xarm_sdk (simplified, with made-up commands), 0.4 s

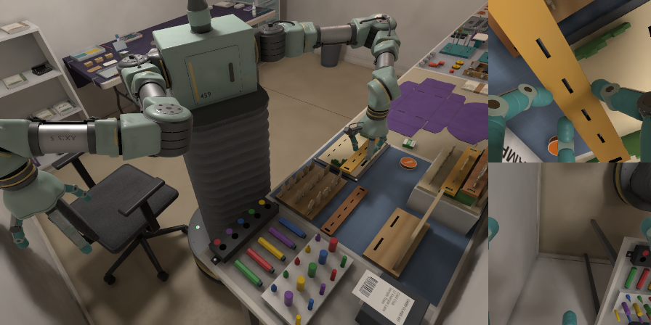R 428 -454 309, 0 0 -100, 0 100 0, 142, tips 0 -82 147, 71 41 147, -71 41 147. L 363 413 109, -1 -1 -100, -92 -40 1, 40, tips 0 32 147, 19 -16 144, -20 -17 144. Base. Camera 899 -198 781, -69 22 -68, 38 92 -9
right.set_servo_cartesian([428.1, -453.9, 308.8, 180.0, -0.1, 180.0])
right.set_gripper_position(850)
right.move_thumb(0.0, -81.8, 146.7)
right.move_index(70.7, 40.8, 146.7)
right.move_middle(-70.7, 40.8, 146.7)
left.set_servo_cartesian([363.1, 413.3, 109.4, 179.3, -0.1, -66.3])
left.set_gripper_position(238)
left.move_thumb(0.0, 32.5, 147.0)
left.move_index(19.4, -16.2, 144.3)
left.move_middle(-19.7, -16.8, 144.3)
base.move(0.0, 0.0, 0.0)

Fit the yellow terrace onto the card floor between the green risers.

right.set_servo_cartesian([428.1, -454.0, 308.7, 180.0, -0.1, 180.0])
left.set_servo_cartesian([271.0, 457.4, 92.7, 178.8, 0.2, -67.0])
left.set_gripper_position(150)
left.move_thumb(0.0, 19.7, 142.5)
left.move_index(15.7, -8.9, 142.1)
left.move_middle(-16.7, -8.8, 142.3)
base.move(-0.1, 0.0, 0.0)
